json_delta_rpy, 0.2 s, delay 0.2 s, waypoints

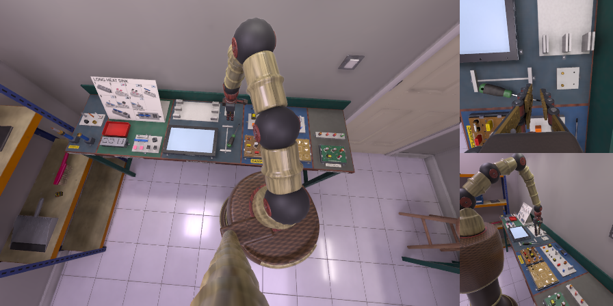R 630 4 90, 1 1 -100, 94 -34 1, 17. Base. Camera 33 176 1055, 34 -10 -93, -27 -96 0

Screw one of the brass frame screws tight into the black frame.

{"arm": {"position": {"x": 71.2, "y": -26.1, "z": -31.0}, "rotation": {"roll": -0.6, "pitch": 0.0, "yaw": 0.1}}, "base": {"forward": -0.3, "left": -0.7, "turn_left": 0.0}}
